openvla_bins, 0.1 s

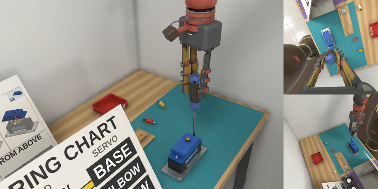R 138 -17 728, 6 84 55, -55 -43 72, 32. Camera 613, -5 -83 -55

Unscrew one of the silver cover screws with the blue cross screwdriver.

128 129 129 129 147 141 43
